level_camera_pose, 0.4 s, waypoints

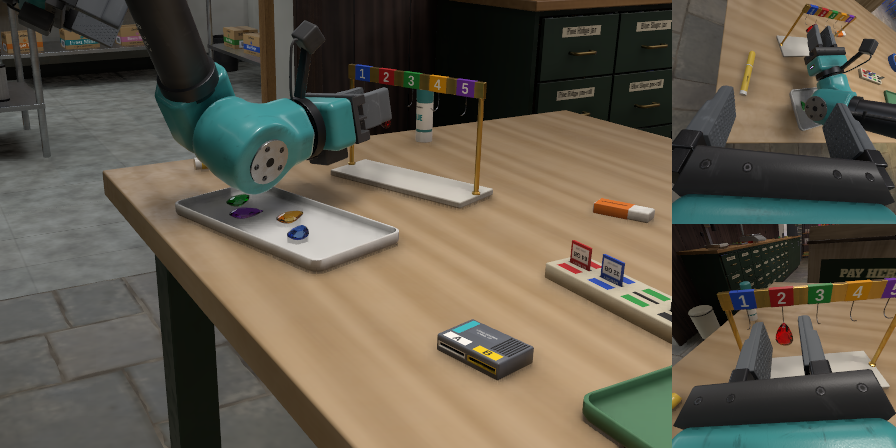R 38 203 976, 71 -9 70, 69 -12 -71, 31. L -266 105 999, 87 47 16, 33 -32 -89, 94. Camera 1103, 0 34 94, 100 0 0
R509551494571491570569488429031 L434526500587547516533468411094

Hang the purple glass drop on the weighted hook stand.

R509550494571491570569488429031
